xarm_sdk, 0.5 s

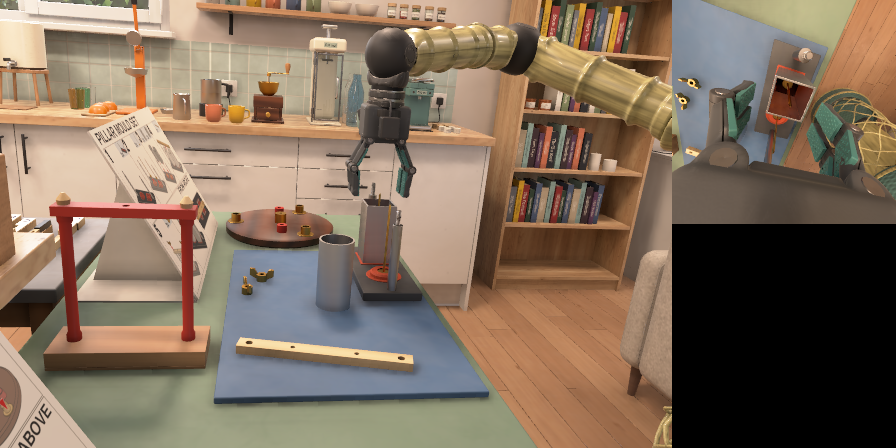R 745 -108 170, 0 0 -100, -96 -28 0, 79. Camera 693 849 378, 13 -95 -28, -99 -15 7
arm.set_servo_cartesian([745.4, -108.4, 169.9, -180.0, 0.2, -73.5])
arm.set_gripper_position(596)

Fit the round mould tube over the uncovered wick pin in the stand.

arm.set_servo_cartesian([775.9, 6.2, 178.7, -180.1, 0.1, -73.5])
arm.set_gripper_position(648)
